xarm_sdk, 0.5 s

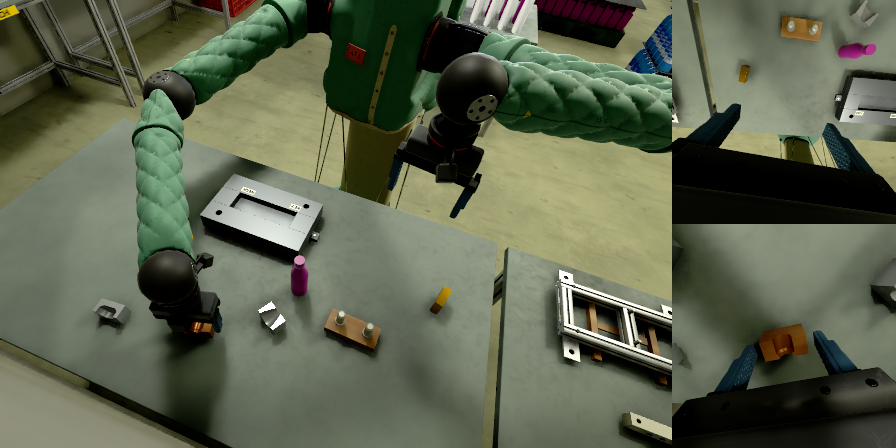R 970 25 38, 0 0 -100, -42 91 0, 76. L 641 331 326, 0 0 -100, 0 -100 0, 110. Base. Camera 1098 354 763, -57 -23 -79, -48 87 9
right.set_servo_cartesian([969.6, 25.1, 37.7, 179.9, 0.1, -154.9])
right.set_gripper_position(587)
left.set_servo_cartesian([640.9, 331.3, 325.8, 179.9, 0.1, 0.1])
left.set_gripper_position(850)
base.move(0.0, 0.0, 0.0)

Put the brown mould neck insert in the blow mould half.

right.set_servo_cartesian([969.5, 24.7, 37.2, 180.0, -0.1, -154.9])
right.set_gripper_position(352)
left.set_servo_cartesian([641.1, 331.4, 325.6, 180.0, 0.1, 0.1])
base.move(0.1, 0.0, 0.0)
